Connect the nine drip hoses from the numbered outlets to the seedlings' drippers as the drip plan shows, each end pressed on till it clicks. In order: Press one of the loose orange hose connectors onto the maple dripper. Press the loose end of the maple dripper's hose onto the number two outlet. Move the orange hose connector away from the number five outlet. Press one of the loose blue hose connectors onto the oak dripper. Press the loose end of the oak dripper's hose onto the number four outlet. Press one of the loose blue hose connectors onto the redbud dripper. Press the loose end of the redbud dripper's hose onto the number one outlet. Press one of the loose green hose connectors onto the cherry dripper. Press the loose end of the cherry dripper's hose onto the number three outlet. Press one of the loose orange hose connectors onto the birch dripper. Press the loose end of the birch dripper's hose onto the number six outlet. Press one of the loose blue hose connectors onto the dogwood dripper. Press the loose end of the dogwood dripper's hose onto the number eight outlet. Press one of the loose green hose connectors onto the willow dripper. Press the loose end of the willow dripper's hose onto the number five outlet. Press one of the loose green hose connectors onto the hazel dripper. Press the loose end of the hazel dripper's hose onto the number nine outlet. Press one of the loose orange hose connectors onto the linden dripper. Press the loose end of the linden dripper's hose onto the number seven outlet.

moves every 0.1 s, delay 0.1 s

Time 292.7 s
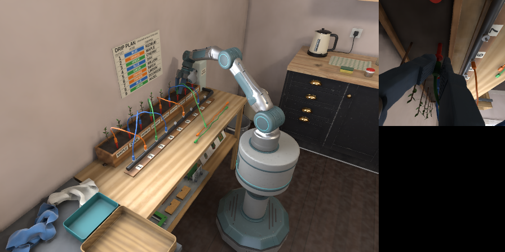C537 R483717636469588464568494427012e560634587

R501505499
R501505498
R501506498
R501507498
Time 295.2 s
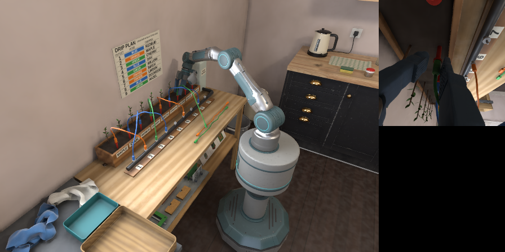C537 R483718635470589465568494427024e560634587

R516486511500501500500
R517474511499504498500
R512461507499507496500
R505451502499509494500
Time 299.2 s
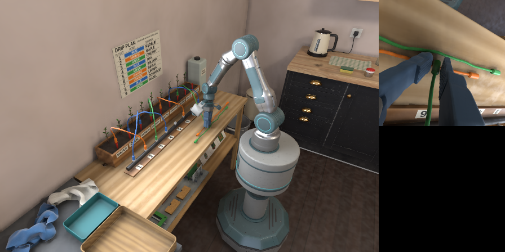C537 R528748579493596473455473415018e573608559

hold
hold
R501499499500500500482
hold
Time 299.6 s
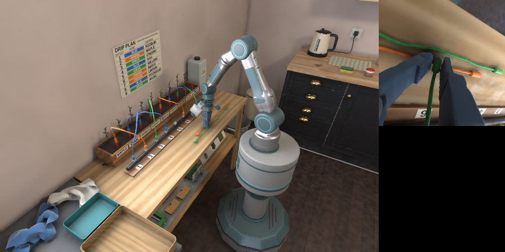C537 R527749579493596473455473415018e572609559

hold
hold
hold
hold
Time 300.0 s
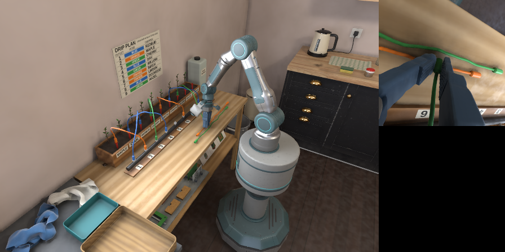C537 R527749579493596473455473415012e572609559

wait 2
R501489499501500501500
R501477499502500502500
R501462499505497504500
R500453499507494507500
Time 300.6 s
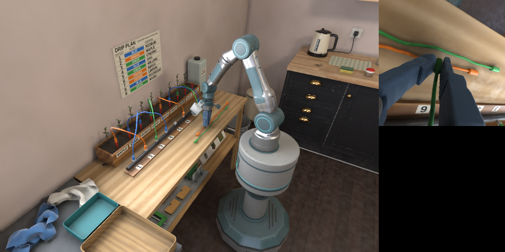C537 R527745579492596474456473414012e575607557

R496446500510492511500
R492445503511492512500
R484446507512491513500
R476449511512491512500
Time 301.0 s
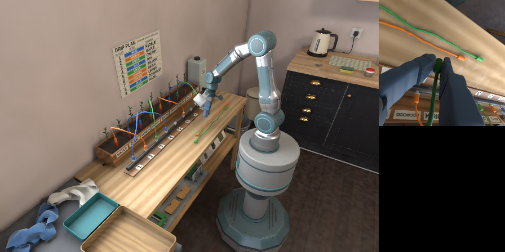C537 R525722580479597487469481407012e594597538

R470452514511492512500
R465456514510492512500
R459464509510493511500
R454476502508494509500
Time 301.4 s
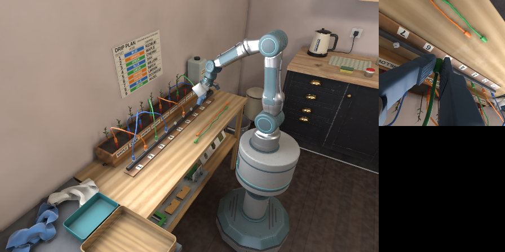C537 R512703585464593499483492402012e599596533

R453499493505497506500
R455520487
R459534484
R463538485
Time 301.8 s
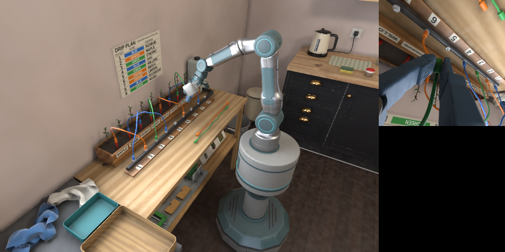C537 R493705583459591503487498401012e587598538

R468540487
R473540489
R481536492
R488530495
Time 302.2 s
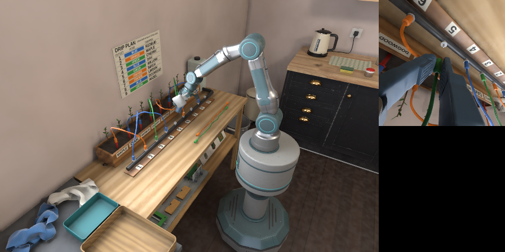C537 R480721578459591503487498401012e572604543

R495525497
R498520498
R500512499
R501504499
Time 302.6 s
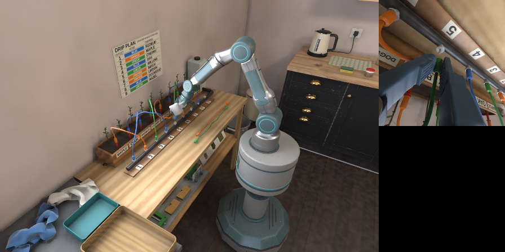C537 R477730577458591503487497401012e567607545

hold
hold
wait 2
R501499500
hold
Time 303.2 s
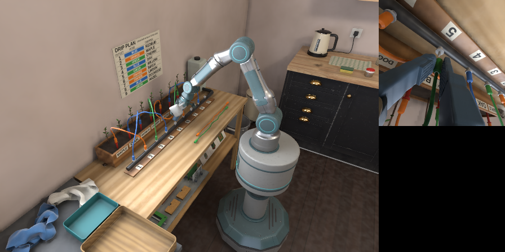C537 R477731577458591503487497401012e566607545

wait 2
R500501500
R500503501501499500500
R500504501502499500500
R500504500
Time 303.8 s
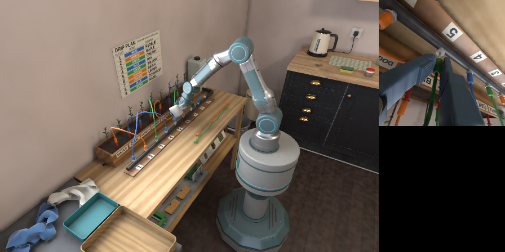C537 R477733578458591504488499401012e565608546

R500504500501500501500
R501505500
R501504500
R501504499
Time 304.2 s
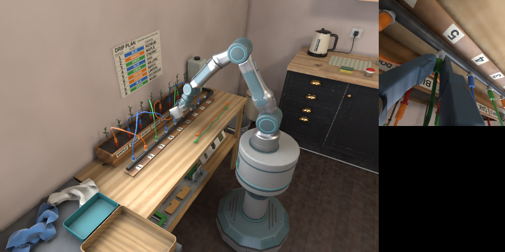C537 R477735578458590504488499401012e565608546

R501505499
R501505501
R501506500
R501506500
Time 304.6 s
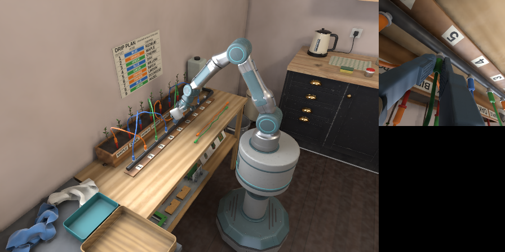C537 R477736577457590504488499401012e563609546

R501508500
R501509501500500499500
R501508501
R501499500500500500500
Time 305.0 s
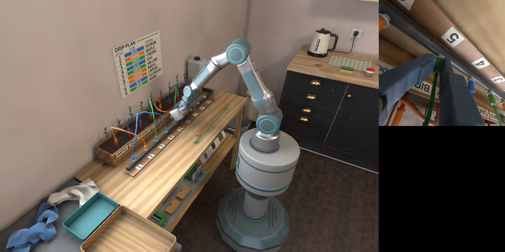C537 R477738577457590505488500401012e562610547

hold
hold
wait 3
R501498501
R501496501500500499500
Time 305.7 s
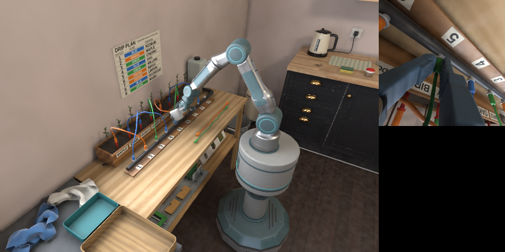C537 R477738577457590505488500401012e563609547

hold
hold
hold
R501499500500500500500
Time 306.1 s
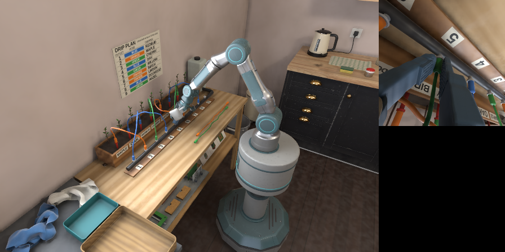C537 R477738577458591504488499401012e563609547

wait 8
R501499500500500500514
R501499500500500500512
hold
hold
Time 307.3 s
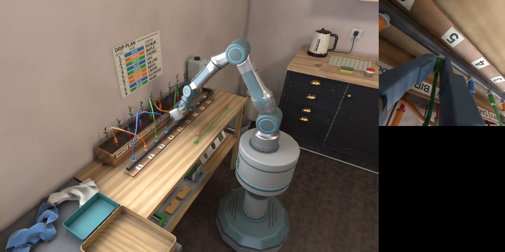C537 R477738577458591504488499401018e563609547

hold
hold
R504497499
R512494498501500501500
R522490497501500500500
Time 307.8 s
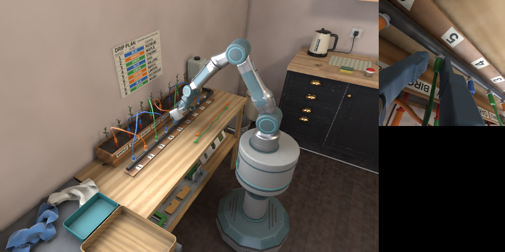C537 R477737577459591504488499401024e563609547

R531489496502498497500
R537489495503495492500
R541491496505492488500
R543492499506490485500
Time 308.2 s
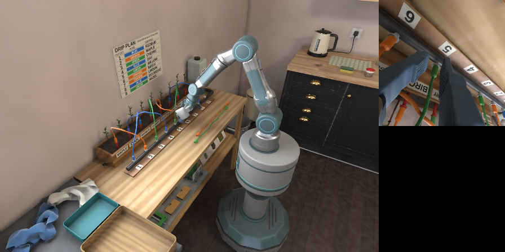C537 R490733576464593505493503400024e573603542

R543494504507490484500
R541494510507490483500
R539495516507490483500
R538497522507490483500
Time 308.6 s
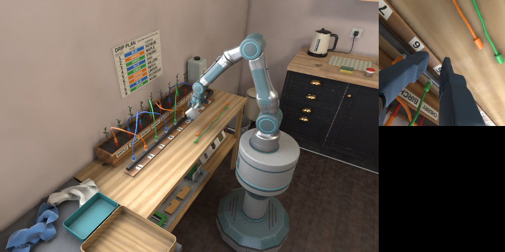C537 R507731578483598511509512401024e579601540

R536499527507490483500
R534499530507490483500
R533499531507490483500
R533499530508489483500
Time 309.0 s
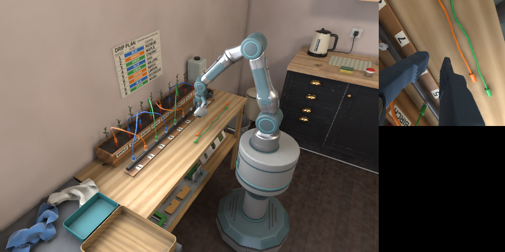C537 R519731587501598518524517404024e579601542

R532499530508489483500
R531499530508490483500
R531499530507490483500
R531499530507490483500
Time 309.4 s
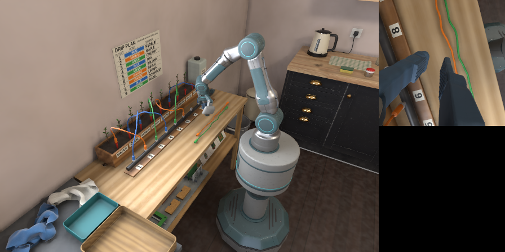C537 R532731600519594529542518411024e577603545

R531498530508490484500
R531498530508489484500
R531498529508489484500
R531498530508489483500
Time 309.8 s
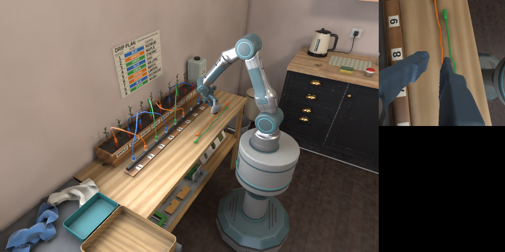C537 R545731612534585541558515420024e574605549

R530497530508490483500
R531497531507490483500
R531497531507490484500
R531499530508489484500
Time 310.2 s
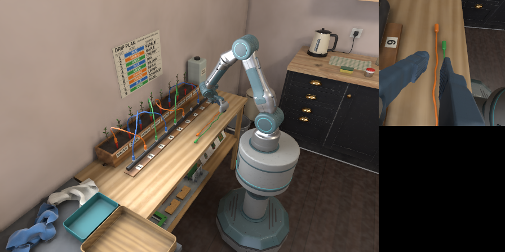C537 R559730626546569556573506432024e571608556

R529504529508489484500
R526510525507490485500
R521517520506492487500
R514521512505493490500
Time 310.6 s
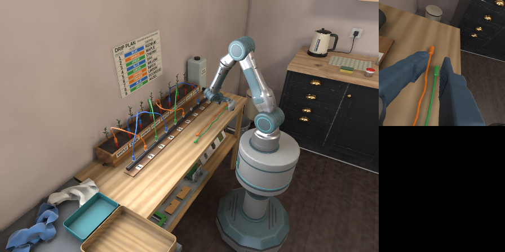C537 R570733638550554568582496443024e567614566

R508522506504495492500
R504518502503497495500
R502510500
hold
